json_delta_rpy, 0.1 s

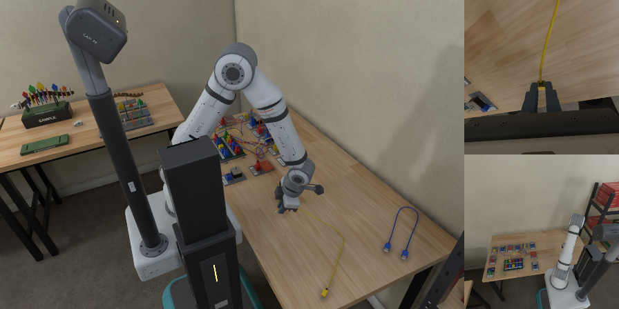R -88 -299 90, 30 12 -95, -89 39 -23, 12. Base. Camera -748 101 910, 76 -27 -60, -38 -92 -7

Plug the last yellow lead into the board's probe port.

{"arm": {"position": {"x": 26.8, "y": -9.6, "z": 2.3}, "rotation": {"roll": -2.6, "pitch": 1.1, "yaw": -0.3}, "grip": 0.00}}
